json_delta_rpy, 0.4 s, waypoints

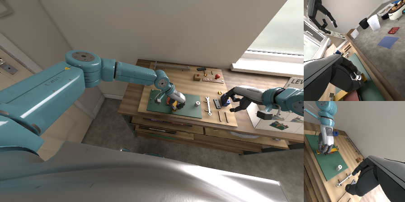R 411 -290 199, 0 0 -100, 94 35 0, 19, tips 15 23 124, 15 71 126, 7 43 74. L 440 -74 65, -1 1 -100, -5 100 1, 17, tips 18 -30 125, 24 -62 125, 6 -61 125. Base. Camera 129 12 589, 53 9 -84, 17 -99 0

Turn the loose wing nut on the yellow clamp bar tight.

{"right": {"position": {"x": 0.3, "y": -0.1, "z": -0.2}, "thumb": {"thumb_x": 0.1, "thumb_y": -0.2, "thumb_z": 0.0}, "index": {"index_x": 0.0, "index_y": 0.5, "index_z": 0.0}, "middle": {"middle_x": 0.0, "middle_y": 0.1, "middle_z": 0.2}}, "left": {"position": {"x": 1.4, "y": 0.6, "z": 1.5}, "rotation": {"roll": -0.5, "pitch": -0.3, "yaw": 4.5}, "grip": 0.04, "thumb": {"thumb_x": -19.4, "thumb_y": -7.6, "thumb_z": -6.0}, "index": {"index_x": 0.1, "index_y": 1.4, "index_z": -1.8}, "middle": {"middle_x": 0.0, "middle_y": -7.3, "middle_z": 0.0}}, "base": {"forward": 0.1, "left": 0.0, "turn_left": 0.0}}
